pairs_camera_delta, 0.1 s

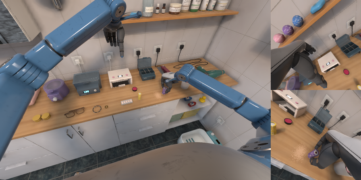R 244 -12 900, 0 70 71, -28 -69 67, 26, tips 21 33 176, 21 100 178, 9 62 105, -14 57 94, -31 55 85. L -104 -269 708, 0 70 71, 28 68 -67, 136, tips 22 15 175, 30 -149 177, 6 -149 178, -18 -150 173, -40 -147 146. Camera 692, 0 -70 -72

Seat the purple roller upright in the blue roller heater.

R: position x=+2 y=-1 z=+0 grip=-7 thumb thumb_x=+0 thumb_y=+6 thumb_z=+0 index index_x=+1 index_y=-7 index_z=+0 middle middle_x=-1 middle_y=+0 middle_z=+0 ring ring_x=+0 ring_y=+0 ring_z=+0 little little_x=+1 little_y=+0 little_z=+0 | L: position x=+0 y=+0 z=+0 rotation rx=+0.1 ry=+0.1 rz=-0.1
